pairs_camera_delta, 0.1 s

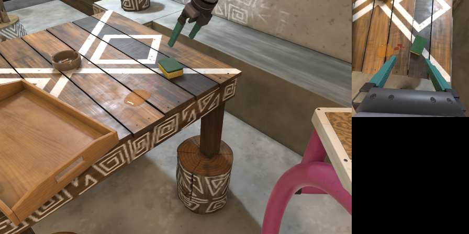R 20 -245 894, -36 45 82, 73 -42 54, 80. Camera 570, -2 -76 -65

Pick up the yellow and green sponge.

position x=-16 y=-2 z=+45 rotation rx=-2.7 ry=+12.4 rz=+4.9
